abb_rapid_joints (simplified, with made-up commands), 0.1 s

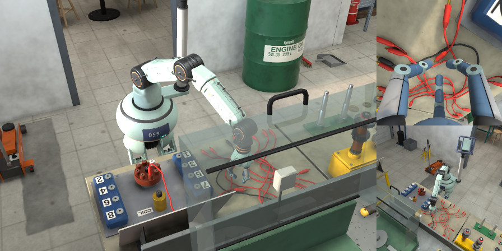R joints -19 50 64 -4 59 -156, 593 207 100, 0 -1 -100, -100 6 0, 32, tips 0 -24 147, 21 12 146, -21 12 147. Torso joints 282. Base. Camera 1617 -423 1280, -74 29 -60, 38 92 -3
MoveAbsJ [-19.0,50.2,64.0,-3.6,58.9,-155.8], v10, fine, tool0;
g_MoveTo 32.4;
Set_thumb [0.0,-24.2,146.6];
Set_index [20.9,12.2,146.5];
Set_middle [-21.0,12.2,146.8];
Set_torso [281.8];
Set_base [0.0,0.0,0.0];

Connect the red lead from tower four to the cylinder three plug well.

MoveAbsJ [-19.6,51.6,64.7,-5.0,57.3,-149.7], v150, fine, tool0;
g_MoveTo 36.2;
Set_thumb [0.0,-26.2,146.6];
Set_index [22.8,13.2,146.5];
Set_middle [-22.9,13.2,146.8];
